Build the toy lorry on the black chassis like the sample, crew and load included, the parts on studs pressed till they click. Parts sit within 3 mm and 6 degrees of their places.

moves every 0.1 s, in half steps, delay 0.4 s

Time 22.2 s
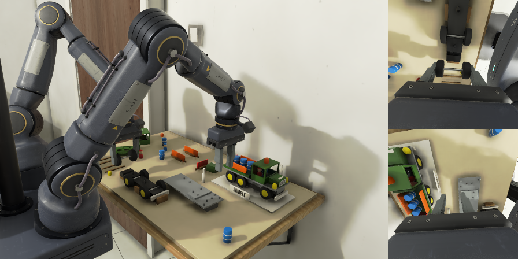C519 R530600460500600500425500434026e483510405 L446618489499600501426500433074e392503507

R560500510501496498500
R547498508
R530498505
R512498500
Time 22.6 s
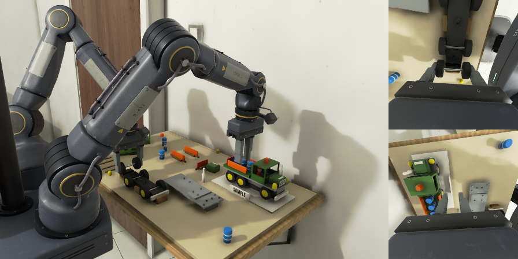C519 R543599462500600500426500433026e489515409 L447620489500600500426500432074e396504506

hold
hold
hold
hold
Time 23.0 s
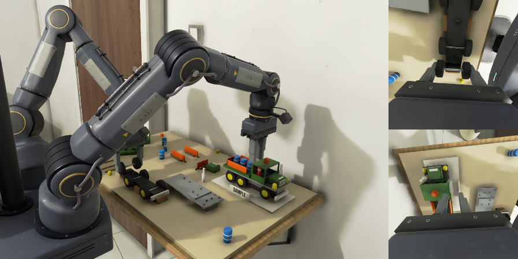C519 R549599463500600500426500432026e493519412 L447620489500600500426500432074e396504506

hold
R497498501
hold
hold
R497498501
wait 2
L498514499
L499526497
L499528497
L497522498
L496518500
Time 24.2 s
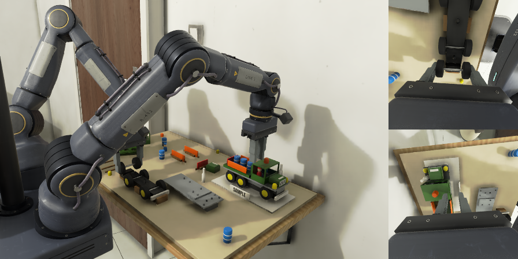C519 R549599463500600500426500432026e493519412 L447621489500600500426500432074e397505506

L497512501
hold
hold
hold
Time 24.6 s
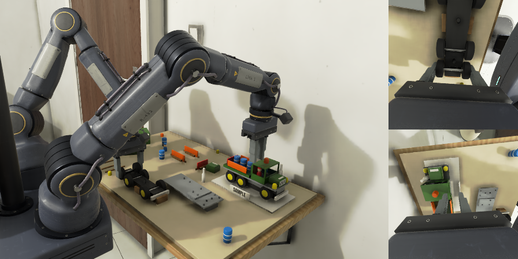C519 R549599463500600500426500432026e493519412 L447627489500600500426500432074e401507506

L498500499
L498500499498500499510
L497500501498500499509
hold
hold
